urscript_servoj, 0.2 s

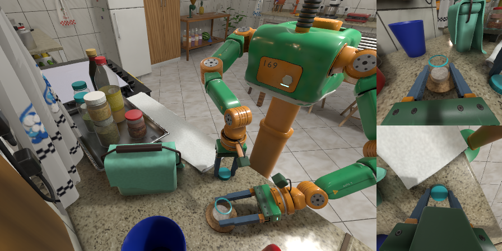R joints 75 -3 -95 63 78 -81 -162, 373 26 16, 0 -1 -100, -77 64 -1, 45. L joints 30 45 -64 78 17 12 -146, 489 105 32, 74 -61 -28, -64 -77 0, 50. Torso joints 868. Camera 714 209 509, -53 -57 -63, -73 68 1
servoj([1.3101, -0.0535, -1.6500, 1.1083, 1.3602, -1.4070, -2.8258]) # right
rq_move(113) # right
servoj([0.5253, 0.7801, -1.1126, 1.3601, 0.2906, 0.2137, -2.5488]) # left
rq_move(94) # left
set_torso([0.868])

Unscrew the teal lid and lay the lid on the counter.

servoj([1.3105, -0.0483, -1.6506, 1.1219, 1.3584, -1.4080, -2.8173]) # right
rq_move(79) # right
servoj([0.5199, 0.7827, -1.1085, 1.3675, 0.2895, 0.2096, -2.5499]) # left
rq_move(6) # left
